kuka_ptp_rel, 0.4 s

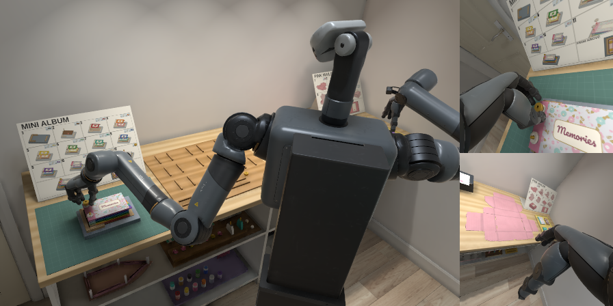R joints 27 79 -12 130 64 -82 50, 538 -282 338, 0 0 -100, 100 0 0, 96, tips 17 -13 122, 29 106 123, 6 107 125, -18 107 121. L joints -32 15 63 107 20 -70 28, 50 738 87, 0 0 -100, -8 -100 0, 24, tips 17 -26 123, 25 -67 125, 6 -67 125, -13 -41 66. Torso joints 720. Base. Camera -700 115 847, 84 15 -52, 21 -97 7

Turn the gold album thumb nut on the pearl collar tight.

R: PTP_REL {A1 0.06, A2 -0.03, A3 -0.07, A4 -0.04, A5 -0.02, A6 -0.01, A7 -0.01}
L: PTP_REL {A1 16.86, A2 4.43, A3 0.35, A4 -11.41, A5 -29.88, A6 -22.66, A7 38.67}
L: GRIP(24.6)
